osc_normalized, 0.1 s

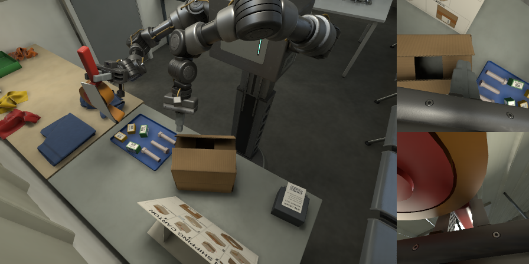R 661 -247 543, 80 37 47, -38 92 -9, 22. L 548 13 367, 38 15 -91, 38 -93 0, 0. Base. Camera 862 396 941, -46 -43 -78, -64 77 -4

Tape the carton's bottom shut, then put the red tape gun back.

[-0.001, 0.002, -0.001, 0.000, 0.000, 0.000, 1.00, 0.000, 0.000, 0.000, 0.000, 0.000, 0.000, 1.00, -0.088, -0.002, 0.075]
